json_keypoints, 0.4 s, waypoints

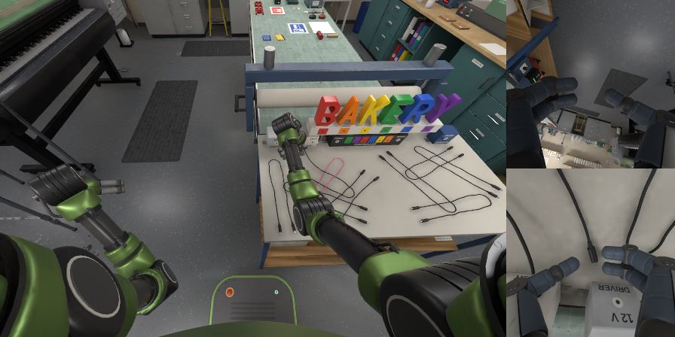R 683 -180 30, 5 2 -100, -30 95 1, 27, tips 0 -22 129, 12 21 131, -12 21 131. L 425 483 164, 48 -11 -87, -11 98 -19, 31, tips 0 25 130, 12 -24 131, -12 -24 131. Base. Head 0 55. Camera 106 1 750, 57 0 -82, 0 -100 0
{"right": {"points": [676.8, -182.9, 149.8, 690.1, -202.3, 29.8, 676.1, -157.9, 30.1], "thumb": [0.0, -22.4, 129.4], "index": [11.5, 21.3, 130.6], "middle": [-11.5, 21.2, 130.9]}, "left": {"points": [367.7, 496.3, 268.4, 422.7, 507.9, 159.2, 428.2, 457.6, 168.9], "thumb": [0.0, 25.0, 129.6], "index": [11.5, -23.6, 130.6], "middle": [-11.5, -23.6, 130.6]}, "base": [0.0, 0.0, 0.000], "head": [-0.001, 0.960]}

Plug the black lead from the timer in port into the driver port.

{"right": {"points": [678.4, -180.6, 125.7, 693.2, -193.8, 5.9, 677.1, -160.3, 6.0], "thumb": [0.0, -18.2, 128.2], "index": [11.5, 17.3, 129.5], "middle": [-11.5, 17.4, 129.7]}, "left": {"points": [367.5, 495.2, 268.7, 422.3, 507.3, 159.6, 428.3, 457.0, 169.2], "thumb": [0.0, 25.2, 129.4], "index": [11.5, -23.6, 130.3], "middle": [-11.5, -23.6, 130.3]}, "base": [0.0, 0.5, 0.000]}
